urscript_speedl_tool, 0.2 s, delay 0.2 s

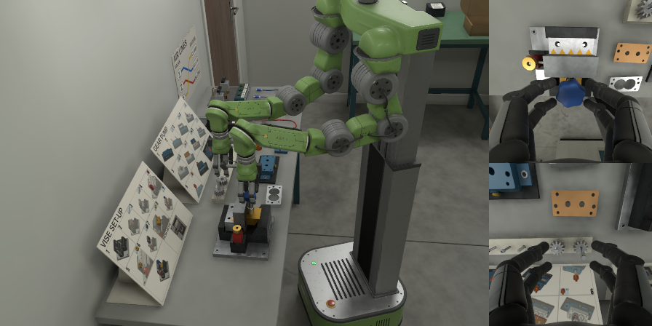R -157 1060 1428, 0 100 0, -16 0 -99, 64, tips 19 -40 147, 18 40 147, -18 40 147, -18 -40 147. L -56 1007 1189, 0 100 0, 17 0 99, 44, tips 18 30 146, 18 -30 146, -18 -30 146, -18 30 146. Base. Camera 1196, -4 59 81, 100 7 0

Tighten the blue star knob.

speedl(in_tool([0.000, 0.000, 0.000, 0.00, 0.00, 0.00]), a=5) # right
rq_move(125) # right
set_thumb([0.000, 0.000, 0.000]) # right
set_index([0.000, 0.000, 0.000]) # right
set_middle([0.000, 0.000, 0.000]) # right
set_ring([0.000, 0.000, 0.000]) # right
speedl(in_tool([0.000, 0.000, 0.005, 0.00, 0.00, 0.24]), a=5) # left
rq_move(192) # left
set_thumb([0.000, 0.021, 0.000]) # left
set_index([0.000, -0.014, 0.000]) # left
set_middle([0.000, -0.018, 0.000]) # left
set_ring([0.000, 0.018, 0.000]) # left
set_base([0.000, 0.000, 0.00])
